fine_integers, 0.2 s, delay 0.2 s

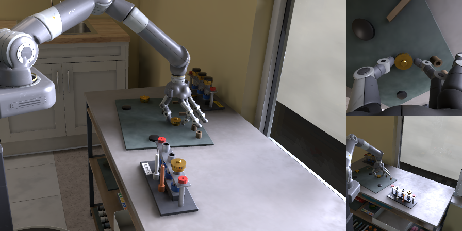R 695 -77 37, 1 -3 -100, 38 -92 3, 50, tips 0 -38 176, 30 125 157, 0 35 178, -30 125 157. Base. Camera -284 -1272 759, 57 71 -42, 80 -60 6
69451,-7717,3692,30538,6043,108,5018,0,-3819,17568,3034,12471,15694,0,3529,17808,-3034,12475,15691,0,0,0

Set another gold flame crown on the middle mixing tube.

69451,-7717,3697,30534,6044,117,2953,0,-3009,17440,3034,12071,16044,0,2275,17585,-3034,12075,16041,8,0,-1
